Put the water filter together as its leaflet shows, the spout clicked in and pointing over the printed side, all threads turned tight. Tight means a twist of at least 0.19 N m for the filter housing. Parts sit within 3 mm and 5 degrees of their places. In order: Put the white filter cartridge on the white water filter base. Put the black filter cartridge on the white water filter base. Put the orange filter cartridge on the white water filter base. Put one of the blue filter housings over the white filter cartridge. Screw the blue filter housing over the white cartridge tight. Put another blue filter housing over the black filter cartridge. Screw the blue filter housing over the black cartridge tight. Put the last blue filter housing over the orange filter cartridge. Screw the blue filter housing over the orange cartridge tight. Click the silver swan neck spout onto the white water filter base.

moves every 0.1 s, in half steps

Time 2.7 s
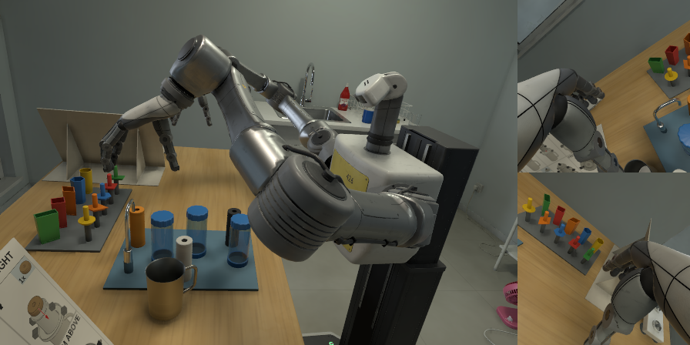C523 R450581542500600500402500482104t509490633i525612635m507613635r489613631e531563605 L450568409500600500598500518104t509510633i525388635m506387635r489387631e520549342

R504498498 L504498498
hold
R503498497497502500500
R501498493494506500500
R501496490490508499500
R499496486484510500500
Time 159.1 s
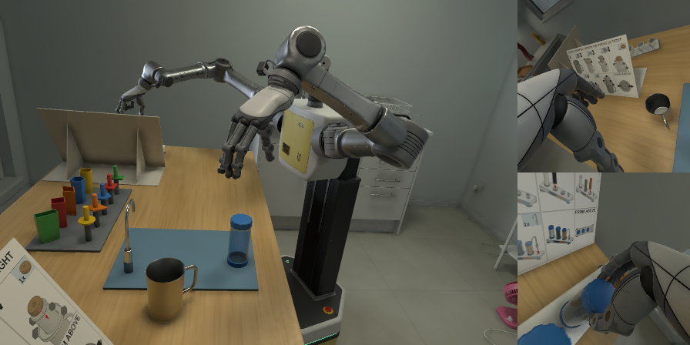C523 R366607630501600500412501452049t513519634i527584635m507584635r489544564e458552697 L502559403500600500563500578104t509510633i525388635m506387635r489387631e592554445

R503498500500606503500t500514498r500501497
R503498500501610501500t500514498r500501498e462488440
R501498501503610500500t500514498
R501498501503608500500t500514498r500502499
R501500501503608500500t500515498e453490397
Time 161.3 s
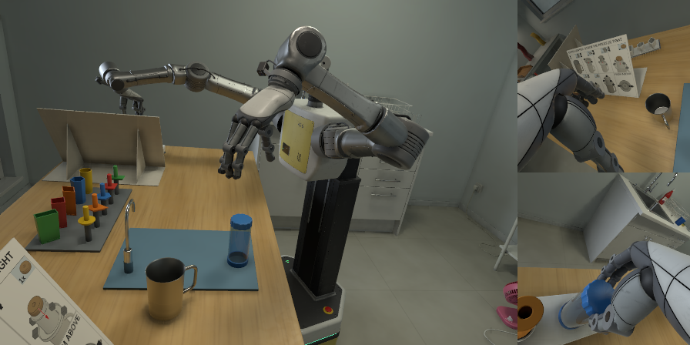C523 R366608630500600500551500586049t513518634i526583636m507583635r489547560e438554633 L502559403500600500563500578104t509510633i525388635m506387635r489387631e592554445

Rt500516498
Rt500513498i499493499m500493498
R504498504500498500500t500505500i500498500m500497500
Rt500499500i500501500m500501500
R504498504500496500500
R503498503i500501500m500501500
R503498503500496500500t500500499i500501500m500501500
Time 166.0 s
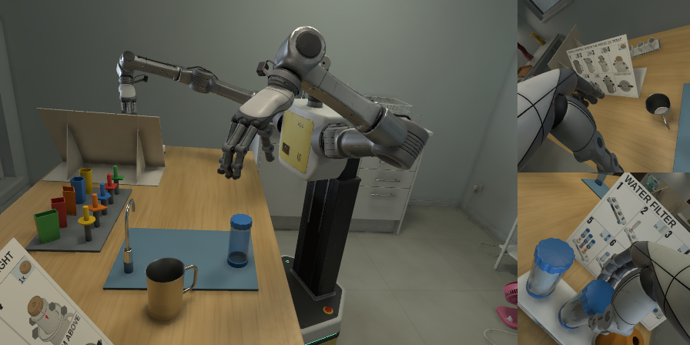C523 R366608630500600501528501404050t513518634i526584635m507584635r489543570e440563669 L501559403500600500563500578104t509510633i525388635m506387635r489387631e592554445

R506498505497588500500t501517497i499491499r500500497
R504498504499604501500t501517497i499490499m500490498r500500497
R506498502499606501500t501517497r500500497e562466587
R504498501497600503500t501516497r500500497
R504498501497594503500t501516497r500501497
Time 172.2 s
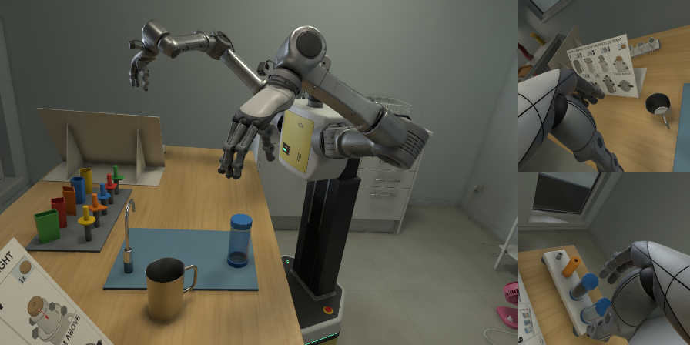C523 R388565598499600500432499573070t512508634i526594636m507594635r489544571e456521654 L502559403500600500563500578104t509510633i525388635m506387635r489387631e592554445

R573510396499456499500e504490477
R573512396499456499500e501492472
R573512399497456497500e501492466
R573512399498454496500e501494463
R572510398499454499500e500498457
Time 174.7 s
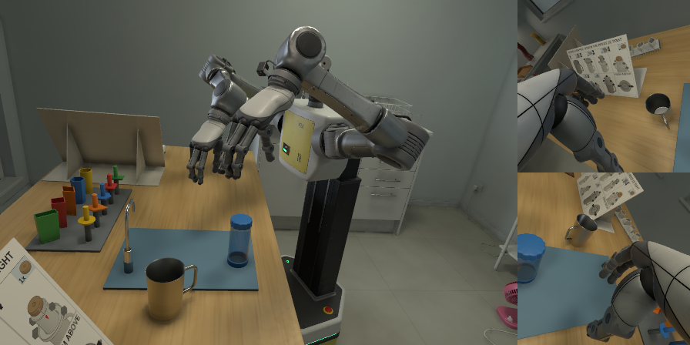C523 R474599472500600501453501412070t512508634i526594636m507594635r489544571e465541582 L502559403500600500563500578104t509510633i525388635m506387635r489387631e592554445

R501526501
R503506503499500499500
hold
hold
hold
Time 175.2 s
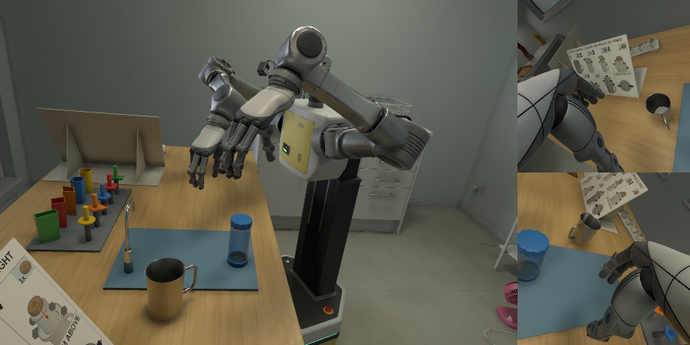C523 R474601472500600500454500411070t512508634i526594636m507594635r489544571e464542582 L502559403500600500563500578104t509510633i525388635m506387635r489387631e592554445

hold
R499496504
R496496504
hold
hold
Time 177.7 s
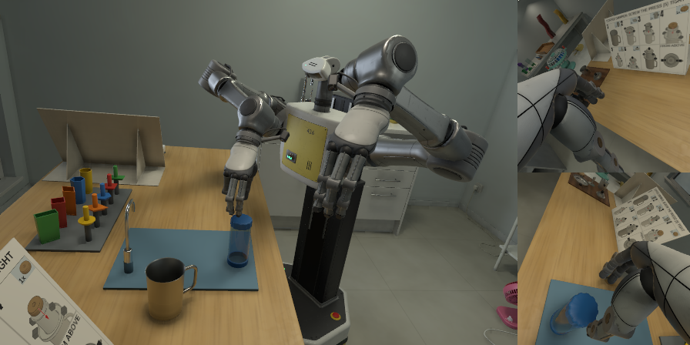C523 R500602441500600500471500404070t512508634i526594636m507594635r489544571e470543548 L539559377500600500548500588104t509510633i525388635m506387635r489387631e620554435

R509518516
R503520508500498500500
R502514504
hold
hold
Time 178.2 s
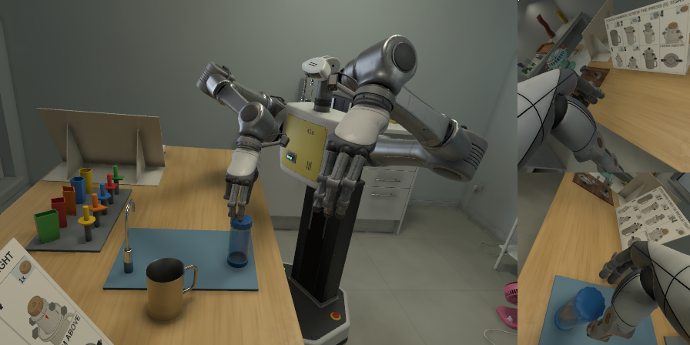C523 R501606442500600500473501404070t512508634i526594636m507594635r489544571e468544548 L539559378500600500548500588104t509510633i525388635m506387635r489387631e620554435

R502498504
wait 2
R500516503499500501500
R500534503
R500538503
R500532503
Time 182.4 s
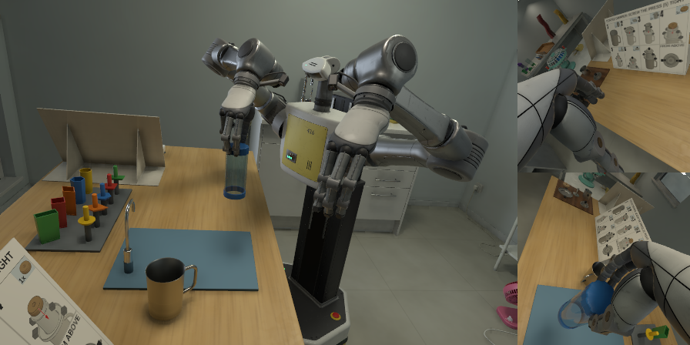C523 R493565452500600499466499406048t513517634i526581635m506582636r489546560e470526559 L539559378500600500548500588104t509510633i525388635m506387635r489387631e620554435

R449400564501508501500t501519497
R441410573501508501500t501519497
R434422580500508500500t501519497
R429432586500508500500t501519497e472480571
R422444591501508501500t500519497e470484575
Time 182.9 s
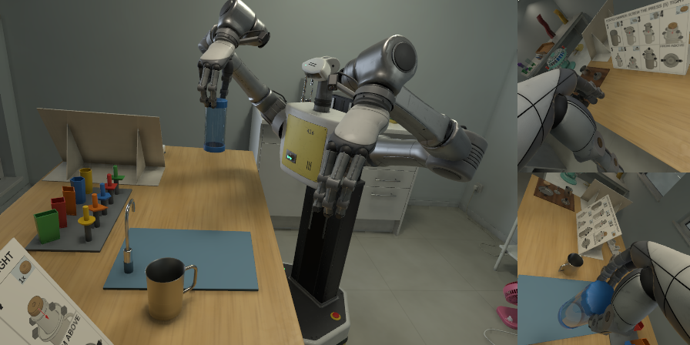C523 R478545470500600499460499408048t513517634i526581635m506582636r489547560e464517578 L539559378500600500548500588104t509510633i525388635m506387635r489387631e620554435

R421456595501508501500t500519497e466492577
R419466597503508500500t500519497e465500579
R418474598501508499500t500519497e466506580
R415484599503508500500t500519497e469512583
R414492600501508501500t500519497e471518581
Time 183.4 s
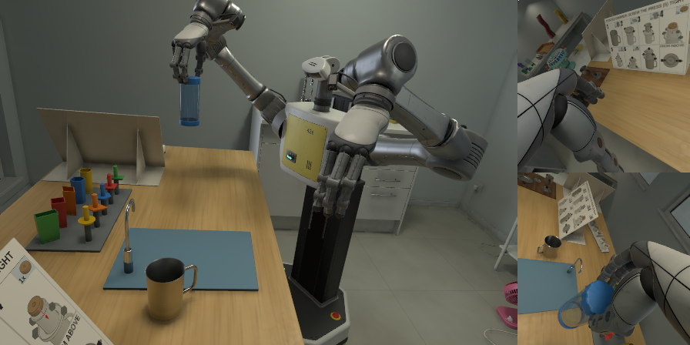C523 R453536499500600499453499412048t513517634i526581635m506581636r489547560e455517603 L539559378500600500548500588104t509510633i525388635m506387635r489387631e620554435

R415498601501508501500t500519497m501490497e474522581
R415500601503508500500t500519497e478524579
R417504600501508499500t500519497e482526578
R418508598500508500500t500519497e486528576
R417508600501508501500t500519497e490528571
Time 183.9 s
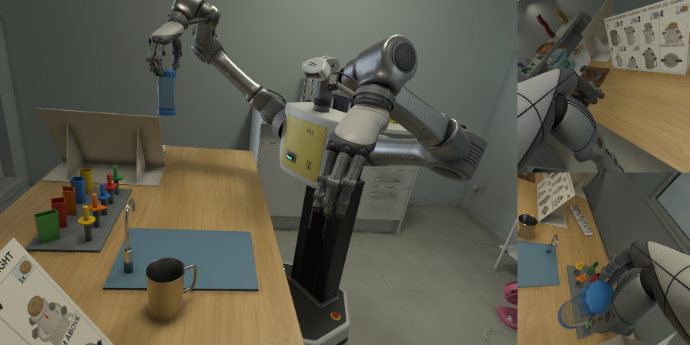C523 R430538526500600499446499416048t513517634i526581635m508581635r489547560e449524627 L539559378500600500548500588104t509510633i525388635m506387635r489387631e620554435

R417508600503510500500t500519497e493528566
R417510600500510500500t500519497e495528563
R418510598500508500500t500519497e499528558
R419508600501508501500t500519497e502526552
R418508598501508501500t500519497e501524547
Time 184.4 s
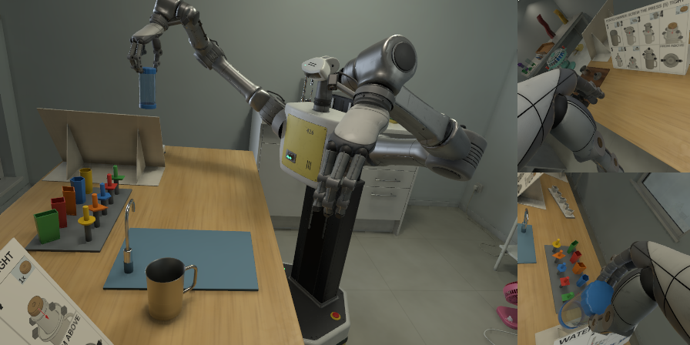C523 R409540550500600499440499420048t513517634i526581635m508581635r489547560e448532645 L539559378500600500548500588104t509510633i525388635m506387635r489387631e620554435

R418508598500508500500t500519497e502522540
R419512600500508500500t500519497e504522535
R419514600501508501500t500519497e502520528
R418514598501508501500t500519497e500518521
R419514597501508501500t500519497e498516514
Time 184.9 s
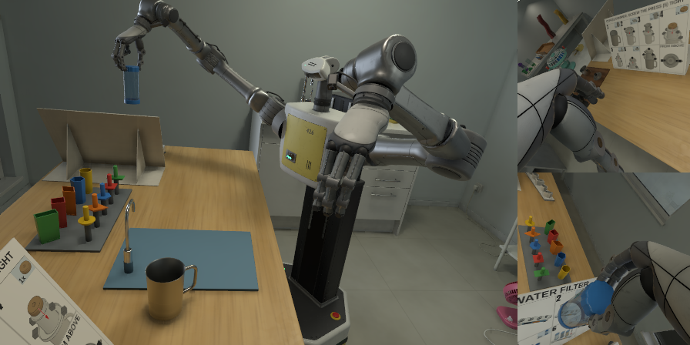C523 R383545580500600499434500425048t513517634i526581635m508581635r489547560e450537656 L539559378500600500548500588104t509510633i525388635m506387635r489387631e620554435

R419516597501508501500t500519497e498512509
R421520595500508500500t500519497
R421524595500508500500t500519497
R421528595501506501500t500519497
R422532594500506503500t500519497
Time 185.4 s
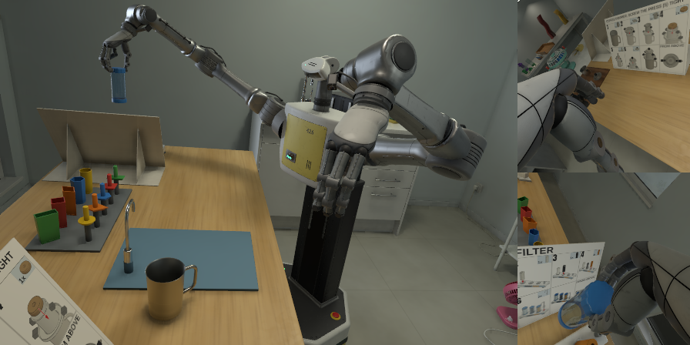C523 R361552606501600499429500429048t513517634i526581635m508581635r489547560e448541657 L539559378500600500548500588104t509510633i525388635m506387635r489387631e620554435

R425538591500506503500t500519497
R426546587501508501500t500519497
R435556576t500519497
R451566558503506503500t500519497e475516465
R468564536t500519497
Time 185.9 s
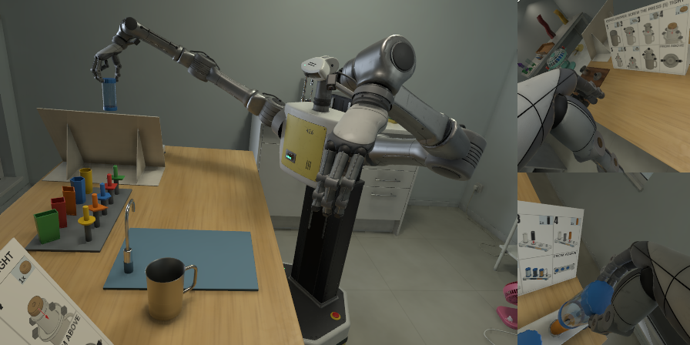C523 R344566626501600499426500433048t513517634i526581635m508581635r489547560e442546648 L539559378500600500548500588104t509510633i525388635m506387635r489387631e620554435

R487550518t500519497
R499534507t500519497
R503514500t500519497
Rt500519497
Rt500519497
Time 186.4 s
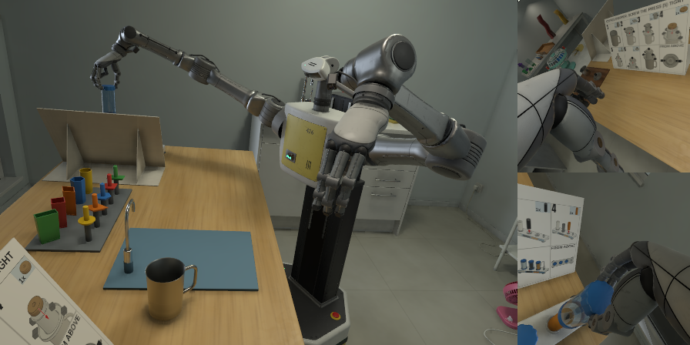C523 R342574628500600500425500433048t513517634i526581635m508581635r489547560e441550651 L539559378500600500548500588104t509510633i525388635m506387635r489387631e620554435

Rt500519497
R504498501t501519497
R504500501t501519497
R507514498501502501500t501519497
R509530492504500501500t501519497
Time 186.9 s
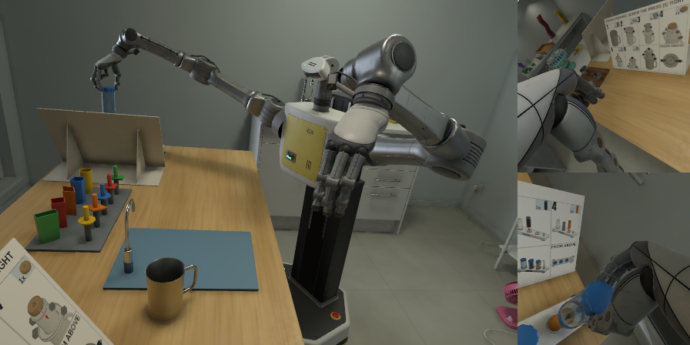C523 R342577627500600501425501434048t513517634i526581635m508581635r489547560e442550653 L539559378500600500548500588104t509510633i525388635m506387635r489387631e620554435

R510540495503494503500t501519497
R507544498501488501500t501519497
R504550501500478500500t501519497
R503560500497470500500t501519497i499491499
R503564500497466500500t501519497
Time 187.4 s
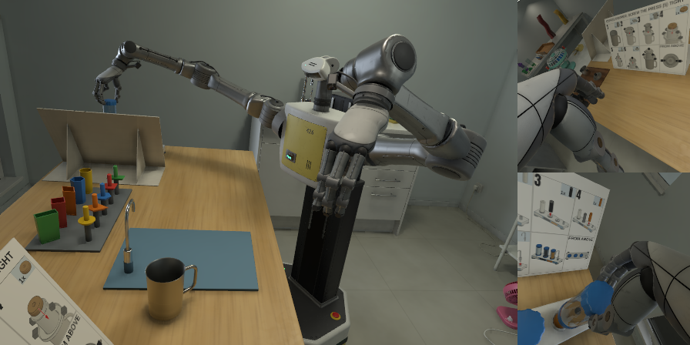C523 R343592627499600502439500421048t513517634i526581635m508581635r489547560e442556657 L539559378500600500548500588104t509510633i525388635m506387635r489387631e620554435

R504562501500464500500t501519497
R506556500500470500500t501519497
R504546501500480500500t501519497
R504530501500490500500t501519497
R506518500t501519497e492502488
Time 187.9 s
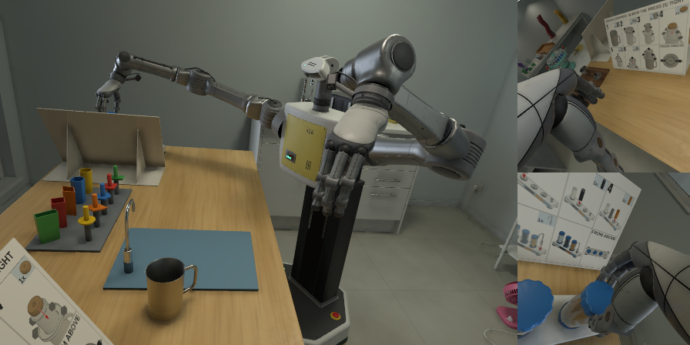C523 R343605627498600501456500410048t513517634i526581636m508581635r489547560e438563653 L539559378500600500548500588104t509510633i525388635m506387635r489387631e620554435

R504508498t501519497e495500490
Rt501518497m499489497
Rt501518497
Rt501518497
R504498501500506500500t501518497
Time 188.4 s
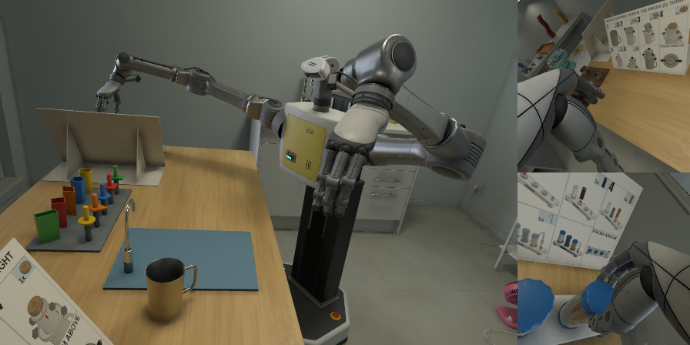C523 R343606627498600501456500410048t513517634i526581636m507582635r489547560e438563652 L539559378500600500548500588104t509510633i525388635m506387635r489387631e620554435

R503498503501532499500t501518497
R503498503500562500500t501519497
R503498503500578503500t501519497
R503500503499586501500t501518497
R503500503499594501500t501518497i498490498
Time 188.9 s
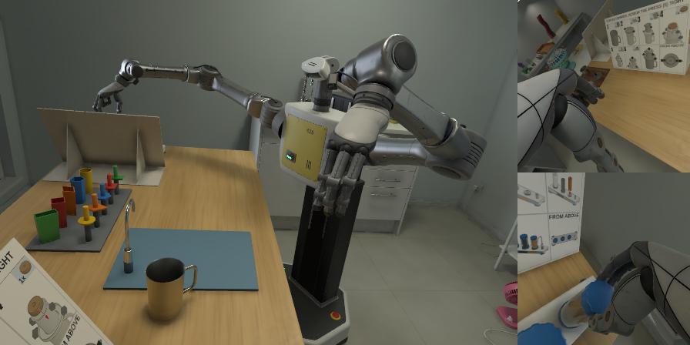C523 R342606627501600502411501455048t513517634i527581636m507582635r489547560e447559667 L539559378500600500548500588104t509510633i525388635m506387635r489387631e620554435

R503500500501598501500t501518497e509488505
R503500500501598501500t501518497
R501500501500600503500t501518497
R503500503501600501500t501518497
R503500503501600501500t501518497e459500426
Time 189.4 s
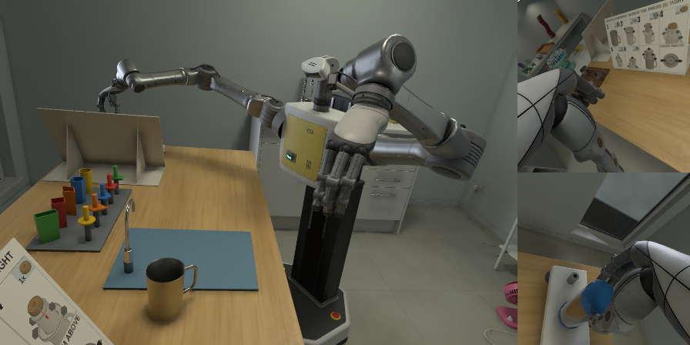C523 R342606627502600501407501537048t513517634i526582636m507582635r489547560e444558662 L539559378500600500548500588104t509510633i525388635m506387635r489387631e620554435

R502500504503600500500t501518497
R502500504503600500500t501518497
R504500504503594500500t501518497
R504500504503576500500t501519497i499491499
R503500503503564500500t501519497
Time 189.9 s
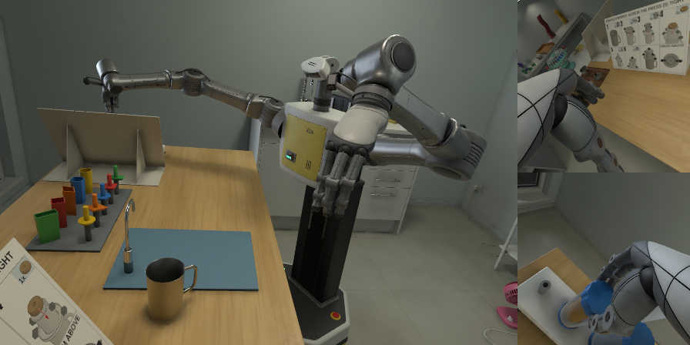C523 R342606627502600499474501596048t513516634i526580636m507581635r489547560e434561638 L539559378500600500548500588104t509510633i525388635m506387635r489387631e620554435

R504500504503558500500t501519497m500490498
R506500502503536500500t501519497
R504500501503514500500t501519497
Rt501519497
Rt501519497
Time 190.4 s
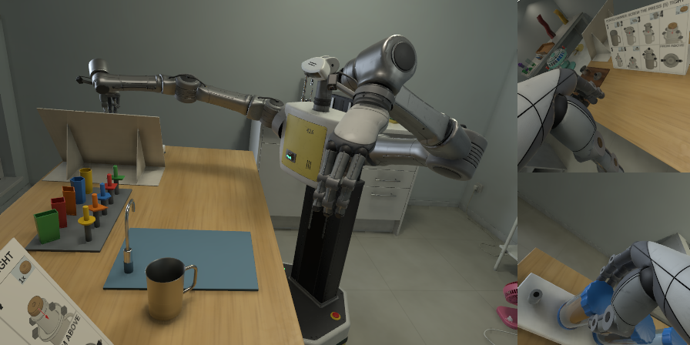C523 R342606627502600500496500600048t513516634i526580636m507581636r489547560e430566620 L539559378500600500548500588104t509510633i525388635m506387635r489387631e621554435

Rt501516498i499493499m500492498
R504500501500498500500t500506499i499497499m500497499
Rt500499500i500501500m500501500
R506500502500496500500
Rt500499500i500501500m500501500
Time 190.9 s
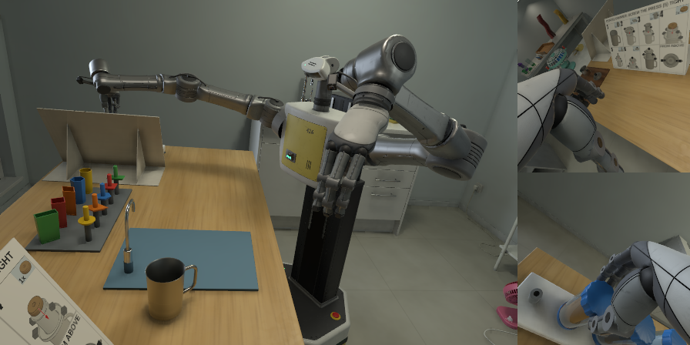C523 R342606628502600500494500600052t513514634i526582636m507583636r489547560e431565622 L539559378500600500548500588104t509510633i525388635m506387635r489387631e621554435

R504500501500496500500
R503500503500492500500t500498500i500503500m500503500e503492505
R503498503499472501500t499495500i500508500m500507500r500499503
R506496502499450504500t499494500i500510500m500509500r500499505
R506494502499434504500t499496500i499506500m500506500r500499506
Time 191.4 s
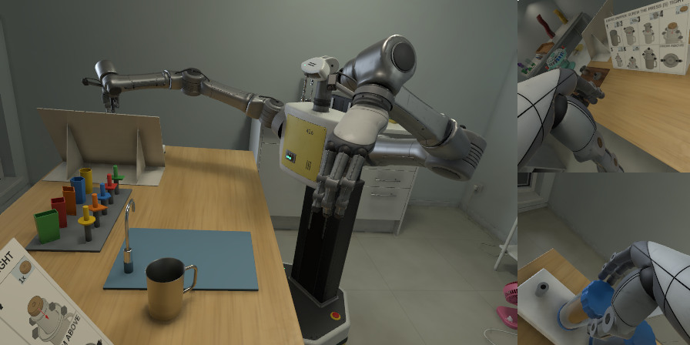C523 R342606627501600501473499596064t512510634i526590636m507590636r489546563e433561636 L539559378500600500548500588104t509510633i525388635m506387635r489387631e620554435

R504496501497418503500t500499500r500499506
R504498498497406500500t500501500r500498505
R504496498497400500500r500498504e544488592
R503496503497400500500
R503498503497400500500
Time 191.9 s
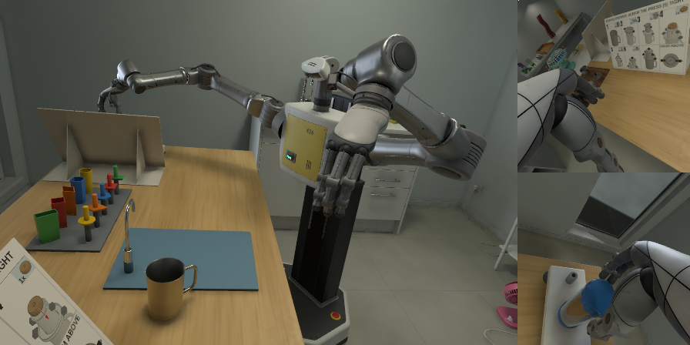C523 R343606627501600501405500532067t512509634i525592636m507592636r489543571e444557662 L539559378500600500548500588104t509510633i525388635m506387635r489387631e620554435

R501498501497400500500
R501496501497402500500
R500496503497402500500
R500494503497404500500
R500494500497408500500
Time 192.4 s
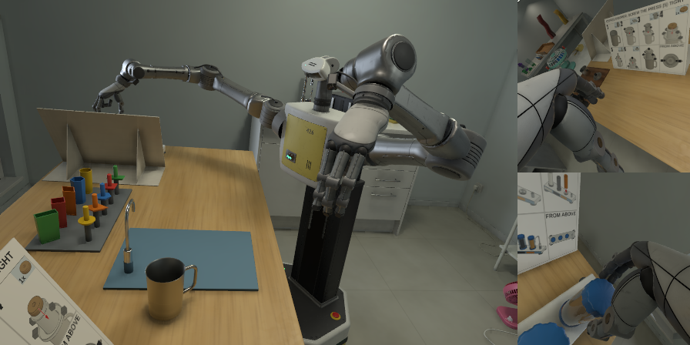C523 R343606627501600502418501443067t512509634i525592636m507592636r489543571e447559668 L539559378500600500548500588104t509510633i525388635m506387635r489387631e620554435

R501496501497418500500
R500496500497428500500
R500496500497438500500
R504500498499464499500
hold
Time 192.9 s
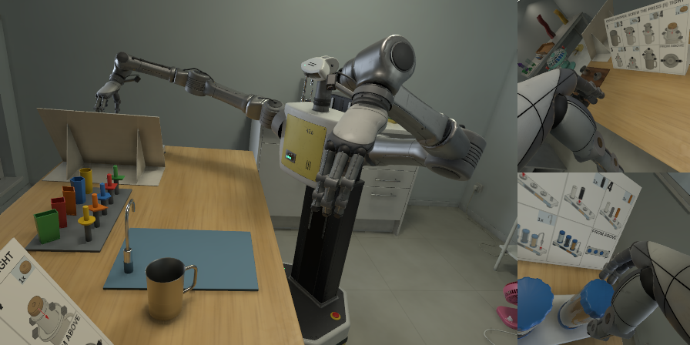C523 R342606627500600500457500410066t512509634i525592636m507592636r489543571e437564650 L538559378500600500548500588104t509510633i525388635m506387635r489387631e620554435

hold
hold
hold
hold
R505500497
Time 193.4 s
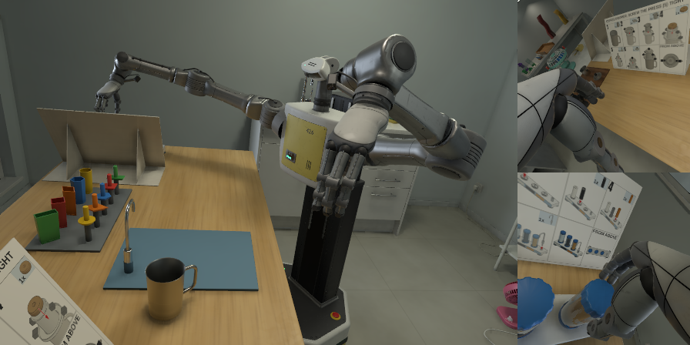C523 R343606627500600500457500410066t512509634i525592636m507592636r489543571e437564650 L539559378500600500548500588104t509510633i525388635m506387635r489387631e620554435

R507500495
R507498498
hold
hold
Rm500499500
R503498500500502500500t501504500i500497500m500495500
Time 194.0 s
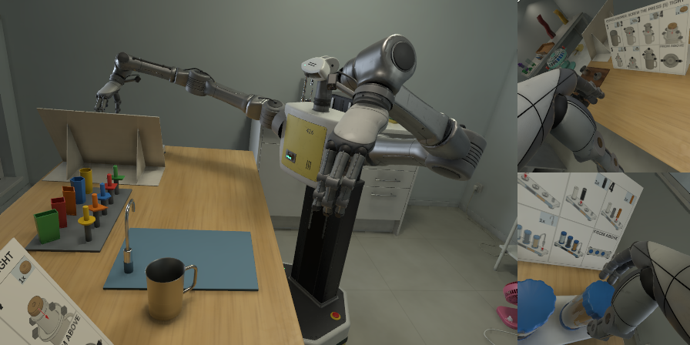C523 R343606627500600500456500410066t512510634i525592636m507592636r489543571e437564651 L539559378500600500548500588104t509510633i525388635m506387635r489387631e620554435

R504498501500504500500t501505500i500496500
R504498501500504500500i500496500m500495500
R504498501500504500500t501504500i500495500m500494500
R503498500500504500500t501504500i500495500m500494500
Rt501504500i500495500m500499500
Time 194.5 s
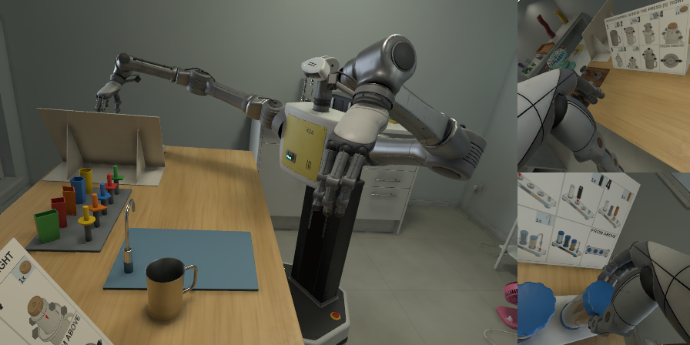C523 R343606627500600500453501412053t513516634i525585636m507585636r489543571e438564653 L539559378500600500548500588104t509510633i525388635m506387635r489387631e620554435

R503498500500508500500t500499500i500495500
R503498503500538500500i500494500
R503498503501568501500t500502500i500499500m500498499
R506498502500584503500t501510499i499496499m500495498r500500499
R506498502499590501500t501516498i499492498m499492498r500500497
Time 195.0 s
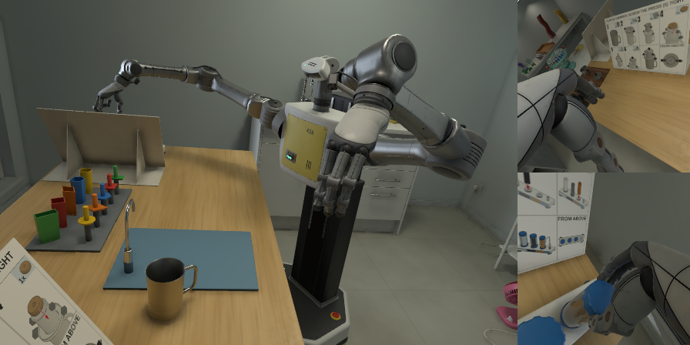C523 R343606627501600501420502440051t513517634i526583636m507585635r489543571e446560666 L539559378500600500548500588104t509510633i525388635m506387635r489387631e620554435

R504500501499594501500t501517498i499490498m499490498
R503500500500598503500t500514498i499489498m500488498r500500497
R503498500500600503500t500514498r500500497
R504498501501600501500t500513497r500500497e472500456
R504498501501600501500t500514498r500500497
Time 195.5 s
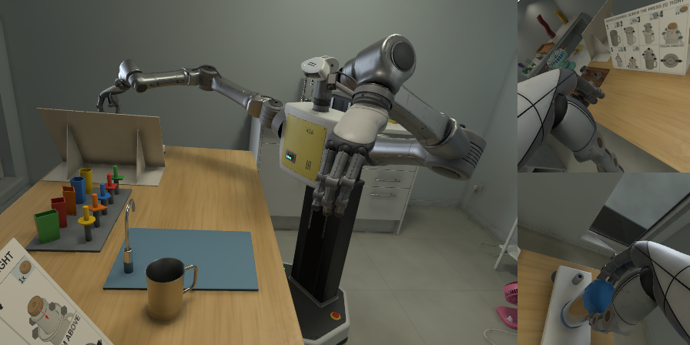C523 R343606626501600499407501537049t513519634i527583635m507585636r489544565e446559665 L539559378500600500548500588104t509510633i525388635m506387635r489387631e620554435

R504498501503600500500t500513498r500501497
R506498502503600500500t500513498r500501497e452508404
R506498502503598500500t500514498m499489497
R507498501503592500500t500514498r500501498
R507498501504584498500t500514498
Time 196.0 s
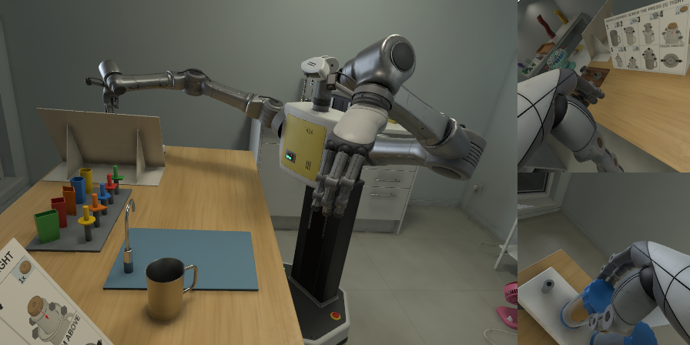C523 R342606627499600499472501596048t513519634i527582635m507584635r489545561e435561642 L539559378500600500548500588104t509510633i525388635m506387635r489387631e621554435

R507498501504568498500t500514498r500501499
R510498501503538500500t500515498r499501499
Rt500515498
Rt500515498r500501500
Rt500515498
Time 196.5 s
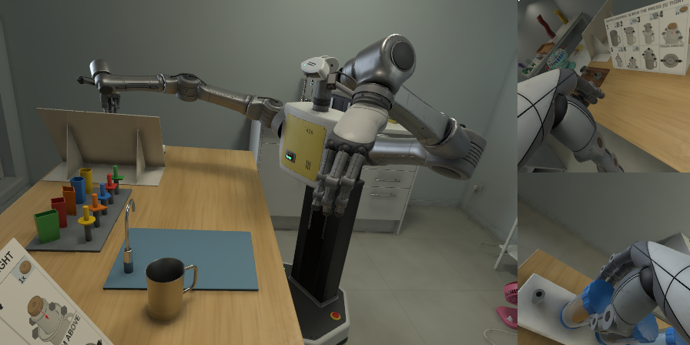C523 R342606627499600499495501600049t513518634i527582635m507584635r489546560e431565626 L539559378500600500548500588104t509510633i525388635m506387635r489387631e621554435

R506496500500500500500t500515498
Rt500515498
Rt500515498
Rt500515498
R506498500500500500500t500515498
Rt500515498
Rt500515498
Rt500515498i498490499
R504498501500500500500t500515498
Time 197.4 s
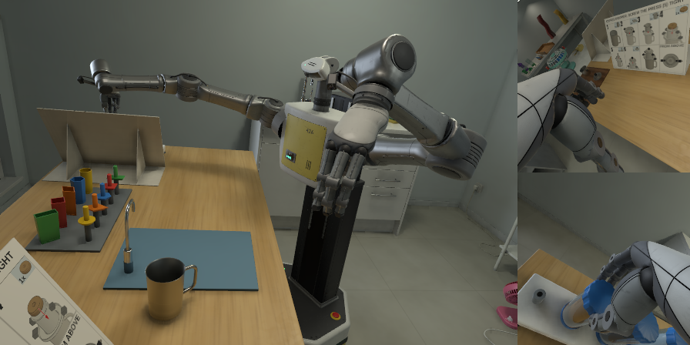C523 R342606627499600499495501600049t513518634i527582635m507584635r489547560e431565626 L539559378500600500548500588104t509510633i525388635m506387635r489387631e621554435

Rt500515498
Rt500516497m500491498
Rt500516497
Rt500515497i498491498
R507498498t500507499i499496499m500496499
R510498498504498498500t500500501i501500500m499500500
R511498499t500499500i500500501m500501500
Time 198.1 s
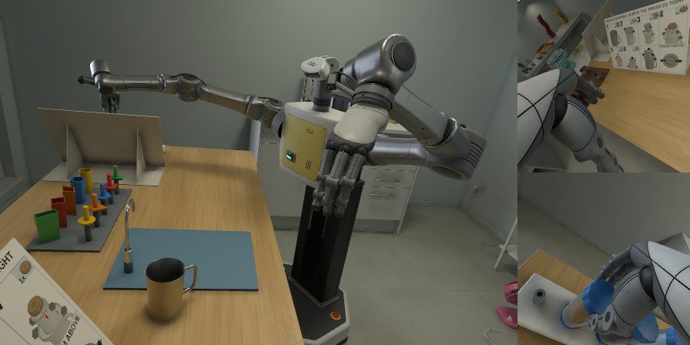C523 R342606627499600500494500600050t513517634i527583636m507585635r489547560e431565626 L539559378500600500548500588104t509510633i525388635m506387635r489387631e621554435

R510498498501498499500t500499500i499500500
R508498499499496499500t500499500i499500500
R506498500500496500500t500498500i499500499m500501500
R501498501500474500500t499495500i499503500m500505500r500499501
R501498501500438500500t499493500i499508500m500508500r500498505
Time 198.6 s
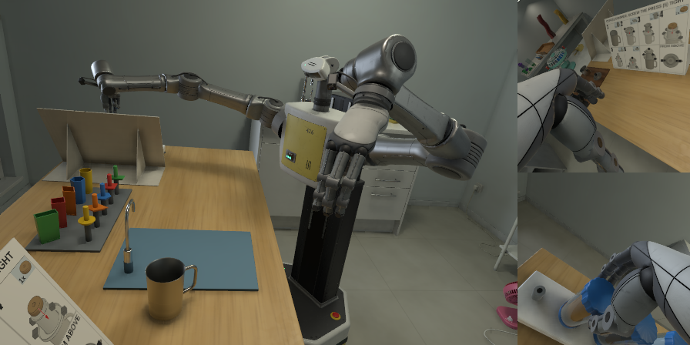C523 R343606626500600501484499599057t513515634i526587636m507588635r489547561e432564632 L539559378500600500548500588104t509510633i525388635m506387635r489387631e621554435

R504498504497416500500t499495500i499508500r500499506
R504496504497406500500i500503500m500502500r500499506e539482610
R503496503497402500500m500499500r500499505
R501498501497400500500r500498504
R501498501497400500500r500499503
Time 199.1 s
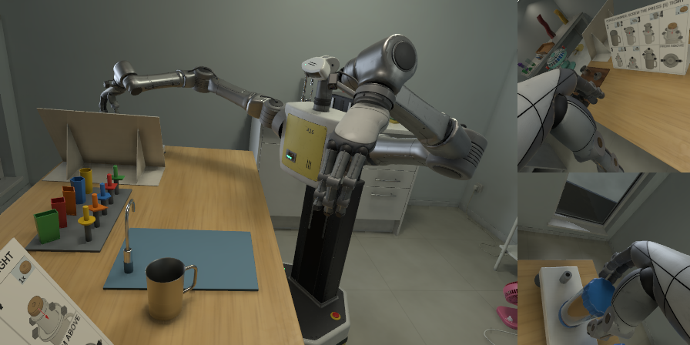C523 R343606627501600501419500559067t512510634i526593636m507593636r489544569e442560660 L539559378500600500548500588104t509510633i525388635m506387635r489387631e621554435

R501498501497400500500
R503496503497402500500e528492538
R502494504497402500500
R500494503496402502500
R500496503496404502500
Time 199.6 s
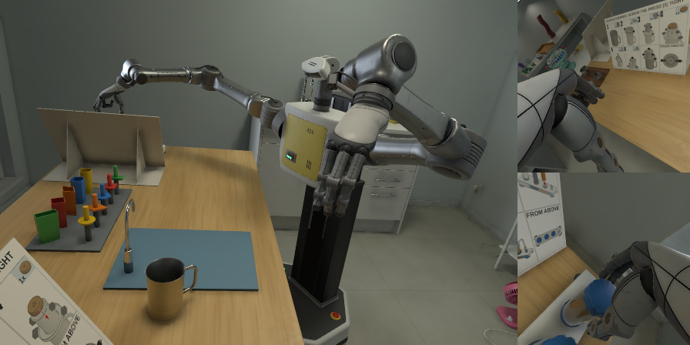C523 R343607627501600502408501460067t512509634i526593636m507592636r489543571e448560669 L539559378500600500548500588104t509510633i525388635m506387635r489387631e620554435

R499496501497412500500
R500496500499422499500
R500494500499428499500
R503498500497450500500
R505502497499478499500
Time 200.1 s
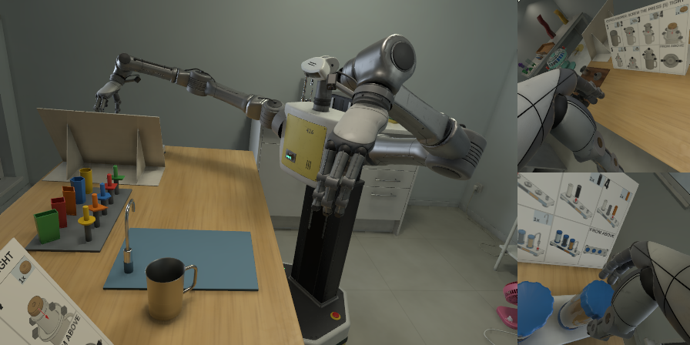C523 R342606627500600500453500412067t512509634i526593636m507592636r489543571e438565652 L539559378500600500548500588104t509510633i525388635m506387635r489387631e620554435

hold
hold
hold
R504498498
Rt500502500m500497500
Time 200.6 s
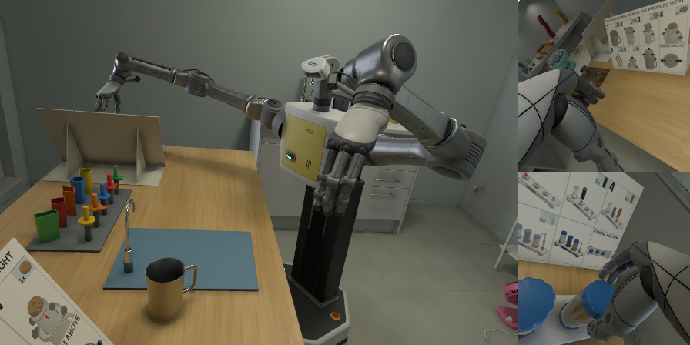C523 R343606627500600500457500410067t512509634i526593636m507592636r489543571e437565650 L539559378500600500548500588104t509510633i525388635m506387635r489387631e620554435

R504498501500502500500t501504500i500497500m500495500
R504498501500504500500t501504500m500495500
R504498501500504500500t501504500i500497500m500495500
R504498501499504501500t501504500i500496500m500495500
R503498500499504501500t501504500m500495500
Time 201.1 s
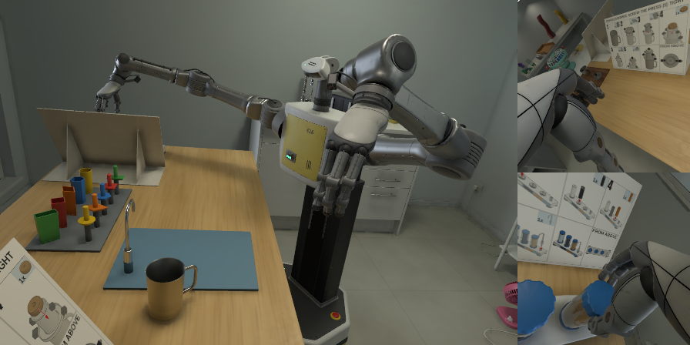C523 R343606627500600500454500411056t513515634i526589636m507585636r489543571e438565653 L539559378500600500548500588104t509510633i525388635m506387635r489387631e620554435

R503498500500504500500t500499500i500496500m500495500
R503498500500504500500i500495500m500499500
R503498503500514500500i500494499
R503498503501542501500i500494499
R503496503501570501500i500498500
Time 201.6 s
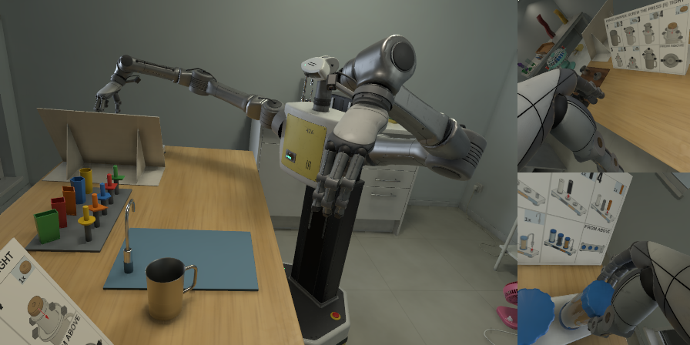C523 R342606627501600501445501416053t513514634i526582635m507584636r489543571e441564660 L539559378500600500548500588104t509510633i525388635m506387635r489387631e620554435

R506496502499586501500t500507500i499497500m500496499r500500499
R504498501499592501500t501514499i499493499m500492498r500500497
R503500500499596501500t501518497i498490498m500489497r500500497
R501500499500598503500t501515497i498489498r500500497
R503498500500600503500t500514497r500500497
